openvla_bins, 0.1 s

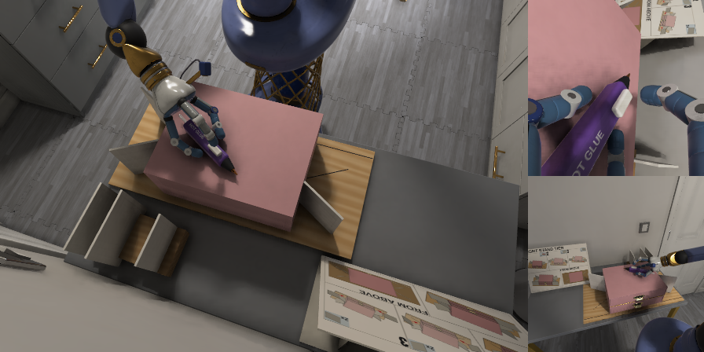R -114 -72 695, 61 77 20, -49 56 -67, 54, tips 0 -35 146, 30 18 147, -30 17 147. Base. Camera 807, -4 -36 -93

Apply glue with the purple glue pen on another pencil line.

128 129 128 128 128 128 97 128 128 128 128 128 128 128 128 128 128 128 128
